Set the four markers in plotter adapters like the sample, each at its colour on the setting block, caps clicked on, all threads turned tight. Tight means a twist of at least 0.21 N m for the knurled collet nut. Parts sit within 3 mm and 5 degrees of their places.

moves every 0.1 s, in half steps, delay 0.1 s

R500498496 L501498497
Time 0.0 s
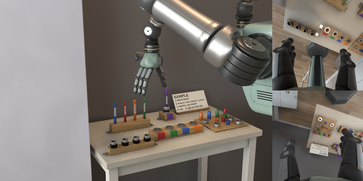C516 R620583676499600500430499429126t500425645i523574647m500574647r477574647e684495639 L514599618501600500570499571126t500576645i523426647m500426647r477426647e514508545

Li500498499r500498499
Li500490495r500490495
Li500486493r500486493
Li500480489r500480489
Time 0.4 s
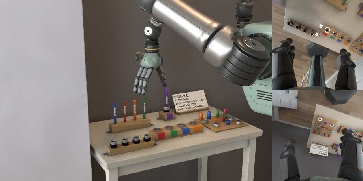C516 R620583676499600500430499429126t500425645i523574647m500574647r477574647e685495639 L514599618501600500570500571126t500576645i523421644m500426647r477421644e514508545

Li500485491r500485491
Li500487491r500487491
Li500491493r500491493
hold
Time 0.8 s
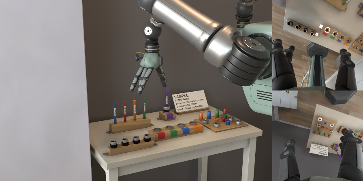C516 R620583675499600500430499429126t500425645i523574647m500574647r477574647e685495639 L514599618501600500570500571126t500576645i523402633m500426647r477402633e514508545

Li500497497r500497497
Ri500503499r500503499
Ri500511495r500511495 Li500499499r500499499
Ri500517491r500517491 Li500497497r500497497
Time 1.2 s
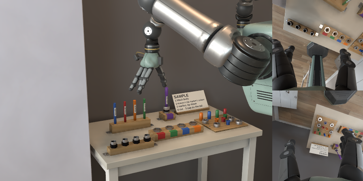C516 R620583676499600500430499429126t500425645i523575646m500574647r477575646e685495639 L514599618501600500570500571126t500576645i523400632m500426647r477400632e514508545

Ri500521487r500521487
Ri500517489r500517489
Ri500511492r500511492
Ri500508494r500508494
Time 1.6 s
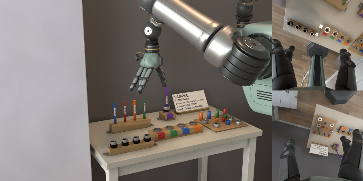C516 R620583676499600500430499429126t500424645i523597634m500574647r477597634e685495639 L514599618501600500570500571126t500576645i523400631m500426647r477400631e514508545

hold
Li500498498r500498498
Rt500504500m500496500 L498498490500496500500t500496500m500504500
Rt500507500m500493500 L496498480500488500500t500493500m500507500
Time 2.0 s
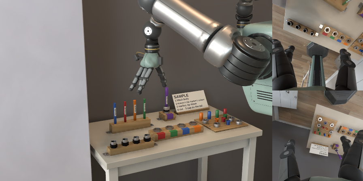C516 R620583676499600500430499429126t500424645i523603629m500574647r477603629e685495639 L514599618501600500570500572126t500575645i523400631m500426647r477400631e514508545

Rt500510500m500490500 L493498466500480500500t500490500m500510500
Rt500511500m500490500 L493498453500472500500t500489500m500510500
Rt500509500m500490500 L492498445500468500500t500491500m500511500
Rt500508499m500490499 L489498444500466500500t500492500m500511500e476496460
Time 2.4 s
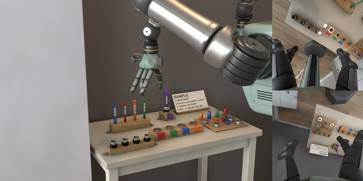C516 R620583675499600500430499429108t500436646i523603629m500562647r477603629e685495639 L513599611500600500557500582108t500564646i523400632m500438647r477400632e509508539

Rt500506499m500489499 L489500444498464501500t500494500m500511500e482488460
Rt500506500m500489500 L491500443498464501500t500494499m500511499e485490461
Rt500507500m500489500 L492498445497464499500t500494499m500511500
Rt500508500m500489500 L491498443497464499500t500493499m500511500
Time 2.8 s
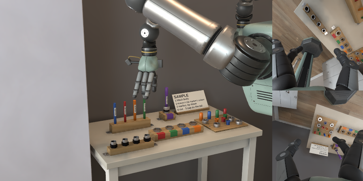C516 R620583675499600500430499429088t500443645i523603629m500549646r477603629e685495639 L510599599500600499532501595087t500557645i523400632m500452646r477400632e504506529

Rt500509500m500488500 L488498442498464501500t500492499m500512500
Rt500509500m500488500 L488498442500464500500t500491500m500512500e483498455
Rt500509500m500489500 L491498443500464500500t500491500m500511500e491488454
R501498497t500509500m500495500 L492498445498466501500t500491500m500505500e492490458
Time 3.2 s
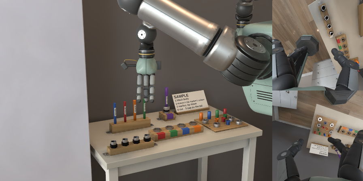C516 R620583675499600500430499429066t500452645i523603629m500535647r477603629e684495639 L508599587501600499505501600066t500548645i523400632m500465647r477400632e500506518

Rt500509500m500495500 L491498443497466499500t500491500m500505500e490500457
Rt500509500 L491500443497464499500t500491500
Rt500510500 L489500444498464501500t500490500m500502500
Rt500501500m500498500 L489498444498464501500t500497500m500506499
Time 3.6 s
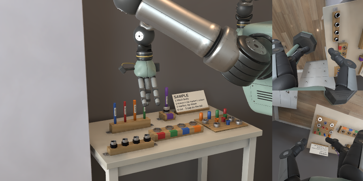C516 R620583676499600500430499429050t500461645i523603629m500529647r477603629e684495639 L506599575502600497478503597050t500539645i523400632m500471647r477400632e497506507

Rt500509498i500498502m500484496r500498502 L491498443500466500500t500486497i500500499m500522493r500500499e494502451
Rt500502499i500499500m500501500r500499500 L492498445500466500500t500498500i500497497m500499500r500497497e501492452
Rm500501500 L492498445498464501500t500496500e502494454
Rt500502501i500501499m500508502r500501499 L492498445497464499500m500488503e499506453
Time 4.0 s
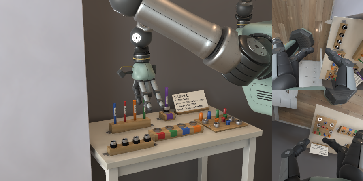C516 R620583675499600500430499429038t500467644i523601631m500523645r477601631e684494639 L504599563502600498452503588033t500531644i523402633m500480645r477402633e496506495

Ri500504496r500504496 L491498448497468499500i500497498r500497498e497512454
Rt500502500i500504496r500504496 L492498456498472501500e498510462
Ri500504496r500504496 L493500464498478501500i500496496r500496496
Rt500501500 L497500475500486500500i500497497r500497497
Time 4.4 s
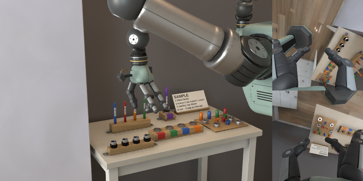C516 R620583675499600500430499429042t500469645i523600632m500529647r477600632e684495639 L502599552503600497432504573041t500530645i523399631m500471646r477399631e495508483

L499498486500492500500i500498498r500498498
L500498494
hold
hold
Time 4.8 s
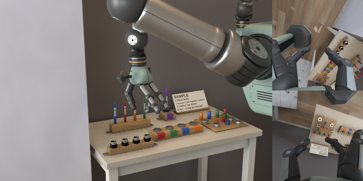C516 R620583675499600500430499429042t500469645i523600632m500529647r477600632e684495639 L501599550503600497429505570041t500530645i523398629m500471646r477398629e495509481

hold
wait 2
R502496495 L503498497
hold
hold
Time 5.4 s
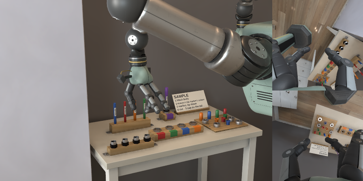C516 R620582675499600500430499429042t500469645i523600632m500529647r477600632e684495638 L501599550503600497429505571041t500530645i523398629m500471646r477398629e495509481

L501498497
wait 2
R504498499500502500500
R506498500
R509498501501502502500
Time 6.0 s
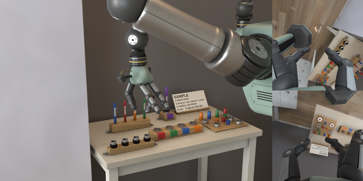C516 R620582675499600500429499429042t500469645i523600632m500529647r477600632e685495638 L501599550503600497429505571041t500530645i523398629m500471646r477398629e495509481

R514500503500502504500
R519500504498502505500
R521500505498504507500e520506496
R524500506498504507500e523506493
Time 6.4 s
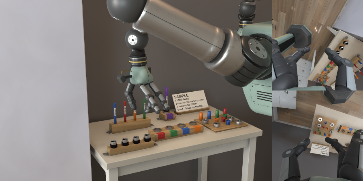C516 R623582676497600499429497430042t500469645i523600632m500529647r477600632e688497638 L501599550503600497429505571041t500530645i523398629m500471646r477398629e495509481

R526502505498504507500e528514495
R527506504497504510500e533520496
R527508503497504510500
R526510501495504510500
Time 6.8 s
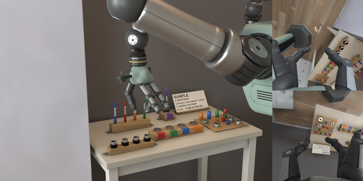C516 R628583678490599497427491433042t500469645i523600632m500529647r477600632e696500637 L501599550503600497429505571041t500530645i523398629m500471646r477398629e495509481

R526514501494504513500e539534496
R523518498495502515500e538536494
R519522495493500516500
R513526490493500516500
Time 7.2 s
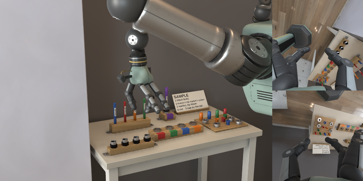C516 R633587678481598494426481435042t500469645i523600632m500529647r477600632e705507635 L502599550503600497429505571041t500530645i523398629m500471646r477398629e495509481

R506530489491498516500
R499534486490496519500
R489534483490494519500e524562508
R478536476492490518500e518568512
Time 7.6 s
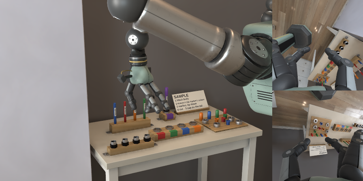C516 R634593676468594487431467436042t500469645i523600632m500529647r477600632e713519635 L502599550503600497429505571041t500530645i523398629m500471646r477398629e495509481

R470536473493488520500e511566513
R461536470491486521500e505570518
R450532466491484521500e496574523
R440530461493480520500e485570527
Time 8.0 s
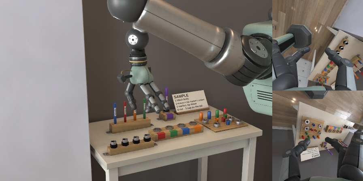C516 R627602671456587477443453433042t500469645i523600632m500529647r477600632e716533638 L502599550503600497429505571041t500530645i523398629m500471646r477398629e495509481

R430526458495476519500e474566534
R427522455496474519500
R423514451496472519500e460556535
R420510448498470518500e452546536
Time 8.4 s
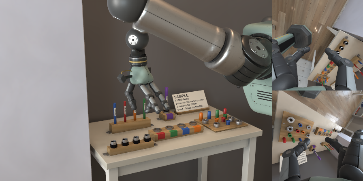C516 R612608662449578465463443427042t500469645i523600632m500529647r477600632e711548644 L502599550503600497429505570041t500530645i523398629m500471646r477398629e495509481

R420504448502470516500e444538539
R422500442503468514500e437526542
R425496439505464513500e430518540
R428492442509464512500e425506540
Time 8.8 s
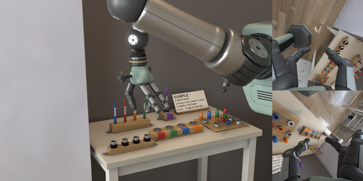C516 R592609649450572452492440420042t500469645i523600632m500529647r477600632e695557654 L502599550503600497429505571041t500530645i523398629m500471646r477398629e495509481

R434492442510464509500e425494533
R442490443512464508500e424484532
R449490447515464505500e421476529
R457490455517466504500e425470523
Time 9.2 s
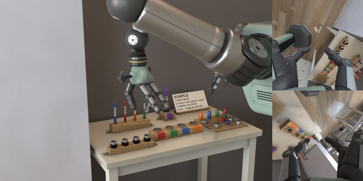C516 R580608638459573445516446417042t500469645i523600632m500529647r477600632e683555659 L501599550503600497429505570041t500530645i523398629m500471646r477398629e495509481

R463490461518468502500e426460520
R472492466520470501500e432452512
R478494472521470498500e436446508 Le500502504
R485496478523472498500e438442500
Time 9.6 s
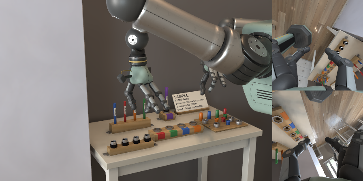C516 R571606629471580447538458417042t500469645i523600632m500529647r477600632e668546664 L501599550503600497429505570041t500530645i523398629m500471646r477398629e495508481

R489494487522474496500e443438496
R494490496522476496500e448438492
R499494503524478495500e453440488
R501494508524480495500e457438484
